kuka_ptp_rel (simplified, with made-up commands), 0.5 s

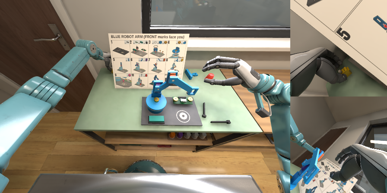R joints 11 40 18 120 121 -55 -54, 458 -232 1030, 44 75 -50, 25 43 87, 38, tips 15 20 124, 24 73 125, 7 73 125. L joints 77 21 -47 47 51 -57 -1, 741 236 850, 4 -1 -100, -96 27 -4, 32, tips 15 -24 125, 24 -71 125, 6 -70 125. Torso joints 229. Base. Camera 175 0 1273, 59 0 -80, 1 -100 0

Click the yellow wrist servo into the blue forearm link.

R: GRIP(38.2)
L: PTP_REL {A1 -0.45, A2 -0.25, A3 0.03, A4 -0.59, A5 -0.08, A6 0.76, A7 -0.33}
L: GRIP(14.4)
L: SET_thumb({thumb_x 0.2, thumb_y -7.3, thumb_z 0.1})
L: SET_index({index_x 0.0, index_y 6.3, index_z 0.0})
L: SET_middle({middle_x 0.0, middle_y 7.7, middle_z 0.1})
